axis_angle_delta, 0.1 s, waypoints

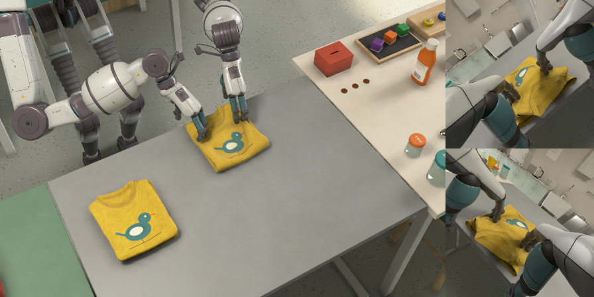R 609 125 30, 1 0 -100, 98 21 1, 100, tips 21 -2 153, 30 118 155, 5 118 154. L 613 291 30, 0 0 -100, -98 21 0, 100, tips 21 2 153, 30 -118 155, 6 -118 154. Base. Camera 1699 -429 1432, -53 33 -78, 54 84 -1

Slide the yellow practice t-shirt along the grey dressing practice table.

right position: -3.3 0.1 -0.2; rotation: 0.10 0.41 -0.91 0.9; gripper: 10.0; thumb: 0.0 0.1 0.0; index: 0.0 0.0 0.0; middle: 0.0 -0.1 0.0
left position: -3.2 0.0 -0.1; rotation: 0.13 0.98 -0.12 0.3; gripper: 10.0; thumb: 0.0 0.0 0.0; index: 0.0 0.1 0.0; middle: -0.1 0.1 0.0
base: 0.0 0.1 0.0
